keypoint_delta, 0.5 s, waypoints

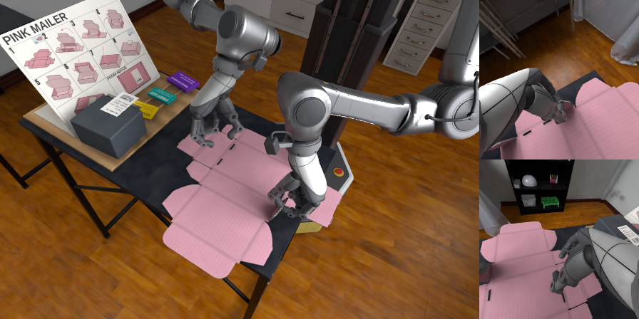R -8 483 442, 31 91 -27, -90 20 -38, 19, tips 16 26 122, 17 75 124, 7 47 80, -11 44 71. L 122 531 308, -40 92 1, -78 -35 53, 0, tips 19 -44 121, 20 -58 122, 7 -48 68, -11 -47 60. Base. Camera 1308, 5 78 63, 100 -7 0

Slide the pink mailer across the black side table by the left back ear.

R503500503503499501494501500t500500500i500501500m500500500r500499500 L507501505495498502502501498t502482492i504519488m500500500r500501500 B500500500
